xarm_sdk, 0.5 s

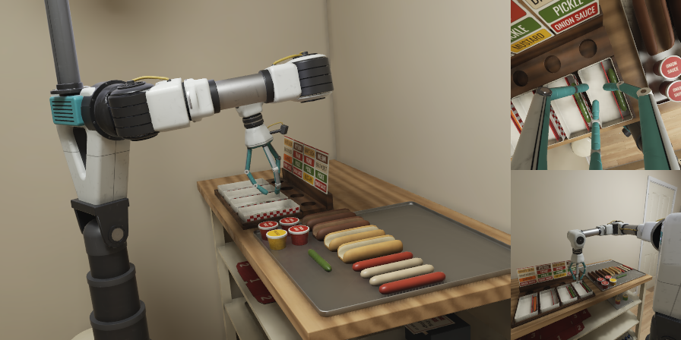R 509 -109 85, 16 -10 -98, -98 -17 -14, 34, tips 0 -23 199, 20 12 200, -20 11 200. Base. Camera -560 -1188 504, 66 71 -23, 71 -69 -10
arm.set_servo_cartesian([509.0, -109.4, 85.2, -172.0, -7.0, -81.4])
arm.set_gripper_position(164)
arm.move_thumb(0.0, -23.1, 199.3)
arm.move_index(20.3, 11.6, 199.5)
arm.move_middle(-20.4, 11.4, 199.7)
base.move(0.0, 0.0, 0.0)

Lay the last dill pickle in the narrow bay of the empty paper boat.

arm.set_servo_cartesian([456.0, -192.9, 81.6, -175.4, -6.3, -57.5])
arm.move_thumb(0.0, -22.5, 199.4)
arm.move_index(20.1, 11.2, 199.6)
arm.move_middle(-20.5, 11.3, 199.8)
base.move(-0.1, 0.2, 0.0)
